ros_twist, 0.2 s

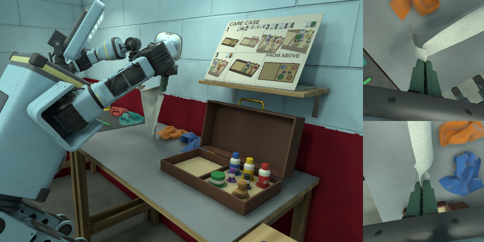R 565 -107 309, 0 18 -98, 100 -1 0, 2. L 569 111 310, 8 -10 -99, -72 -69 1, 2. Base. Camera -225 -1090 477, 66 71 -25, 74 -68 3

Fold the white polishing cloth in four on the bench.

right_twist: {linear: {x: 0.000, y: 0.000, z: 0.000}, angular: {x: 0.00, y: 0.00, z: 0.00}}
right_gripper: {position: 0.000}
left_twist: {linear: {x: -0.004, y: 0.002, z: 0.003}, angular: {x: 0.01, y: 0.04, z: 0.69}}
left_gripper: {position: 0.000}
cmd_vel: {linear: {x: 0.000, y: 0.000}, angular: {z: 0.00}}
